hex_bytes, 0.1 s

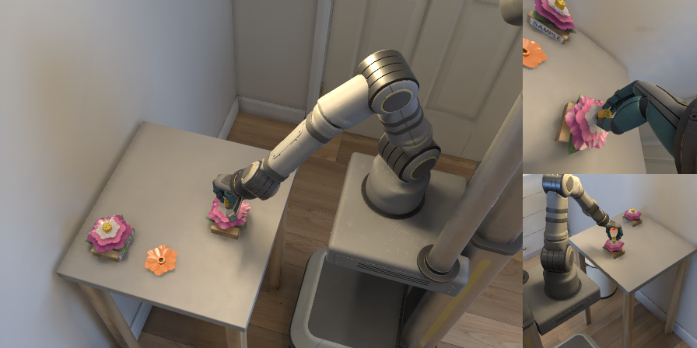R -75 1038 675, 2 100 2, -69 0 72, 15, tips 13 24 104, 18 52 105, 3 52 105. Base. Camera 1131, 0 81 59, 100 0 0

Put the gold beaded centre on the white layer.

804803808800800800FF2800800800800800800800800800800800800
